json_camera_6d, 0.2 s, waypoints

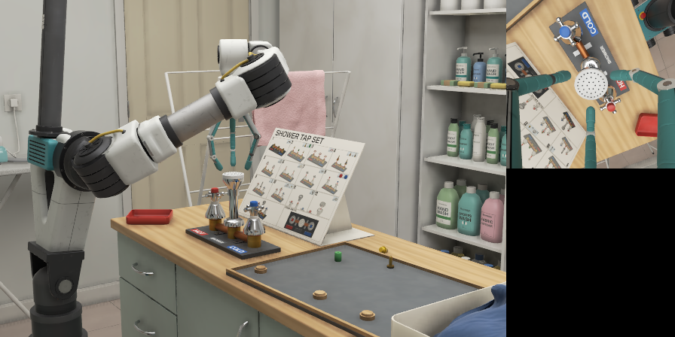R -52 -10 1895, 1 98 18, -89 -8 45, 67, tips 0 -40 199, 35 20 199, -35 20 199. Base. Camera 1430, -1 -98 -18
{"arm": {"position": [-0.052, -0.010, 1.895], "rotation": [-0.456, 0.167, -0.874, -0.890, -0.078, 0.449], "gripper": 0.067, "thumb": [0.000, -0.040, 0.199], "index": [0.035, 0.020, 0.199], "middle": [-0.035, 0.020, 0.199]}, "base": [0.000, 0.000, 0.000]}

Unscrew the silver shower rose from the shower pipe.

{"arm": {"position": [-0.053, 0.001, 1.902], "rotation": [-0.456, 0.167, -0.874, -0.890, -0.078, 0.449], "gripper": 0.068, "thumb": [0.000, -0.040, 0.199], "index": [0.035, 0.020, 0.199], "middle": [-0.035, 0.020, 0.199]}, "base": [0.000, 0.000, 0.000]}
